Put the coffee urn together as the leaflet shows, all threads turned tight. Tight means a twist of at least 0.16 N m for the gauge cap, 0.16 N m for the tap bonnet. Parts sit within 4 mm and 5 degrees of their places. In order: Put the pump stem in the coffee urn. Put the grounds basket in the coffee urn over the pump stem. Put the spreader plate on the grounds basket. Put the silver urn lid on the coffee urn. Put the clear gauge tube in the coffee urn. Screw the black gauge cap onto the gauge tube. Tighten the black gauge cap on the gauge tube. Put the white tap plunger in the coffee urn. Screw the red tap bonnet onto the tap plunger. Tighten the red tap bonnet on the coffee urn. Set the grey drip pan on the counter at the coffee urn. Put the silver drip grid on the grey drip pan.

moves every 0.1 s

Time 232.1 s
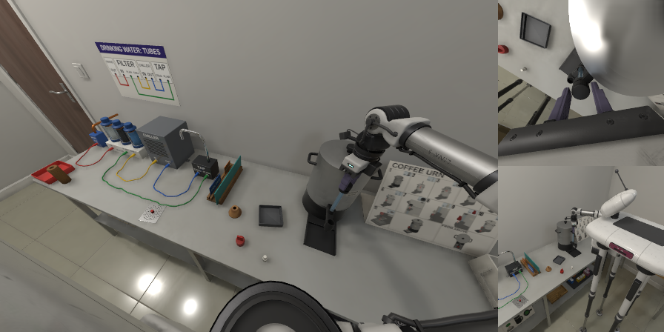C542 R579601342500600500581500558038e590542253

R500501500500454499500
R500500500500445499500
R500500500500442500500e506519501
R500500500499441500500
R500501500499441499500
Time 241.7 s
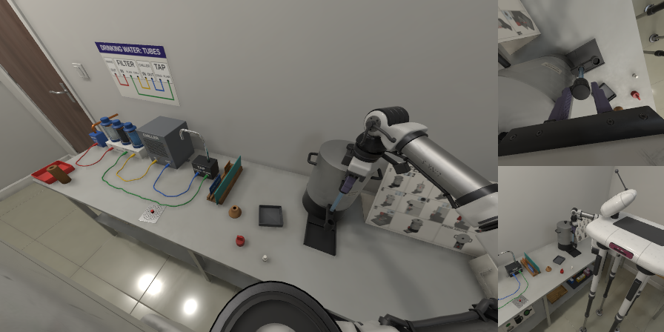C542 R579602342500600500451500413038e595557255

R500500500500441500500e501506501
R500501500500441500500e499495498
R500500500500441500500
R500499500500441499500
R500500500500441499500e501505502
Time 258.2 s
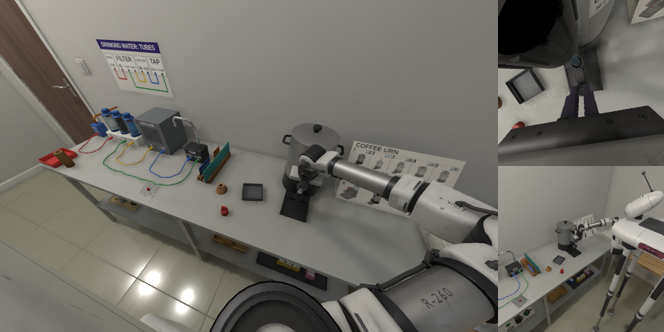C542 R553634365510596527594500466011e590555273

R500506500
R500506500
R500506500
R500506500
R500505500
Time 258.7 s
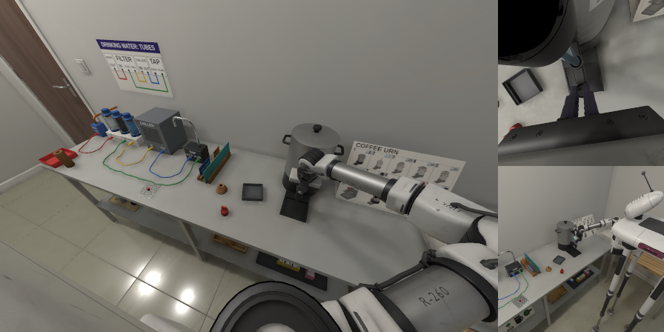C542 R553637365510596527594500466011e591557274

hold
hold
R500500500
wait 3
R500500500500500500519
hold
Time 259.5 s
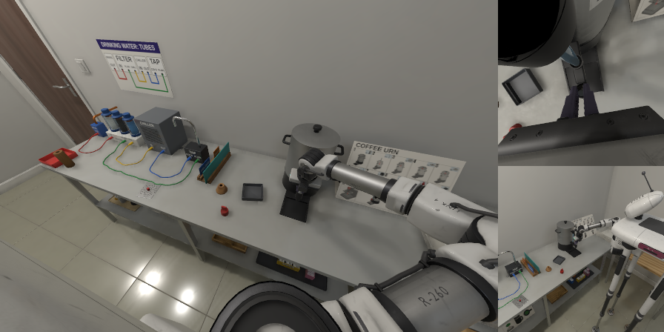C542 R553637365510596527594500466011e591557274

hold
hold
hold
hold
R500498500
R499491498
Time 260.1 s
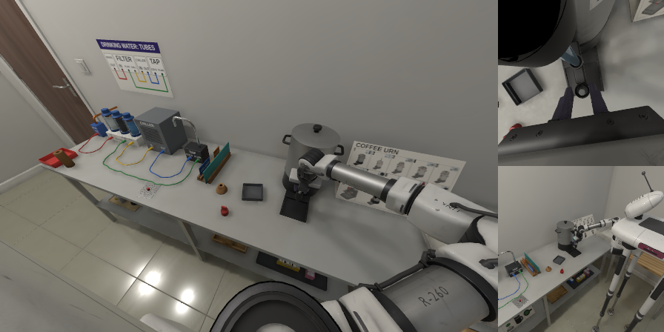C542 R553636365510596527594500466030e591557274

R499482496
R498474494
R498471495
R498475496
R499482497
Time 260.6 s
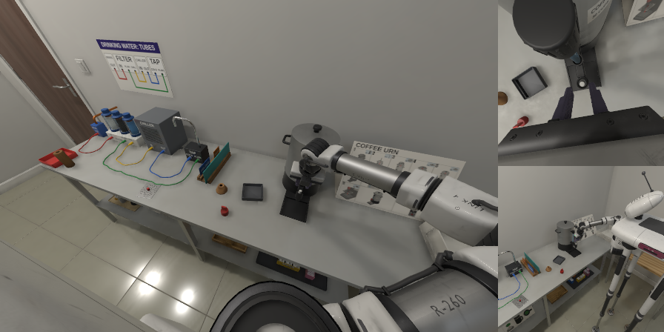C542 R553626363510596527594500466030e590550270

R499491498
R500497499
hold
hold
R487502500502499500540
R472504499503498499500
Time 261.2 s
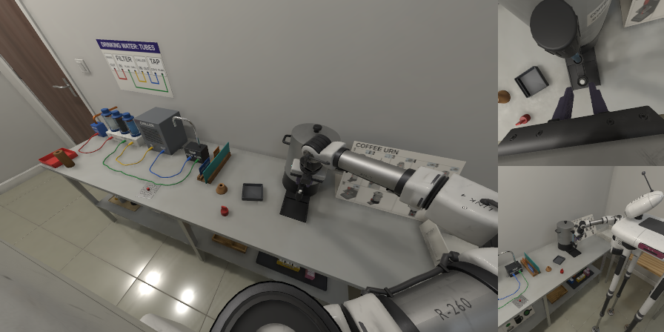C542 R551623362509595528594500467030e590549270

R458508499504496499500
R452511499505496499500
R448514498505495499500
R447514498505495498500
R446514498505495498500
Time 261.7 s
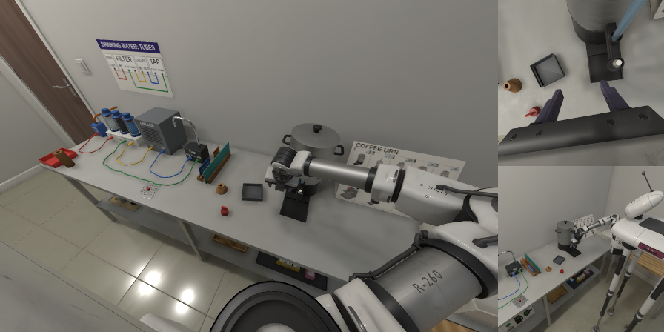C542 R527628361510593536596500474070e586549281

R446514498506496499500
R447516498506496499500e484516539
R448518498505495499500e480518541
R448519499505495499500
R449521499505495499500
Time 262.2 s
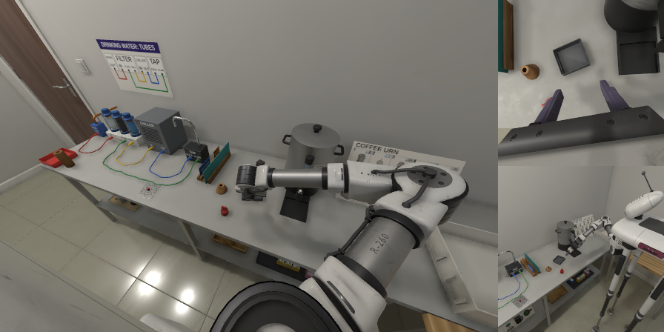C542 R501636360509588546598500481070e575556302

R450522498506495499500
R451524498506495500500
R452524498506496500500
R454524498505496499500
R462520498504496499500
